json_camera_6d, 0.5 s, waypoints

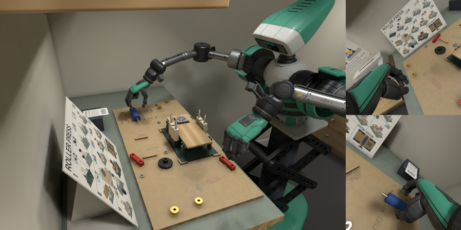R -180 -47 1202, -8 89 46, -93 10 -34, 47, tips 15 16 124, 23 78 125, 6 77 125, -10 40 66, -21 39 59. L 182 115 701, -1 88 47, 94 -16 32, 4, tips 15 -38 125, 24 -56 125, 6 -57 125, -10 -40 66, -21 -39 60. Base. Camera 1415, 1 -88 -47
{"right": {"position": [-0.180, -0.047, 1.202], "rotation": [0.349, 0.452, -0.821, -0.934, 0.097, -0.344], "gripper": 0.047, "thumb": [0.015, 0.016, 0.124], "index": [0.023, 0.078, 0.125], "middle": [0.006, 0.077, 0.125], "ring": [-0.010, 0.040, 0.066], "little": [-0.021, 0.039, 0.059]}, "left": {"position": [0.182, 0.115, 0.701], "rotation": [-0.354, -0.446, 0.822, 0.935, -0.160, 0.316], "gripper": 0.004, "thumb": [0.015, -0.038, 0.125], "index": [0.024, -0.056, 0.125], "middle": [0.006, -0.057, 0.125], "ring": [-0.010, -0.040, 0.066], "little": [-0.021, -0.039, 0.060]}, "base": [0.000, 0.000, 0.000]}

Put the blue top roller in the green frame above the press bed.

{"right": {"position": [-0.200, -0.045, 1.217], "rotation": [0.350, 0.451, -0.821, -0.932, 0.084, -0.352], "gripper": 0.047, "thumb": [0.015, 0.016, 0.124], "index": [0.023, 0.078, 0.125], "middle": [0.006, 0.077, 0.125], "ring": [-0.010, 0.040, 0.066], "little": [-0.022, 0.039, 0.059]}, "left": {"position": [0.182, 0.114, 0.701], "rotation": [-0.353, -0.444, 0.823, 0.936, -0.161, 0.314], "gripper": 0.004, "thumb": [0.015, -0.038, 0.125], "index": [0.024, -0.057, 0.126], "middle": [0.006, -0.057, 0.125], "ring": [-0.010, -0.040, 0.066], "little": [-0.021, -0.039, 0.060]}, "base": [0.000, 0.000, 0.000]}
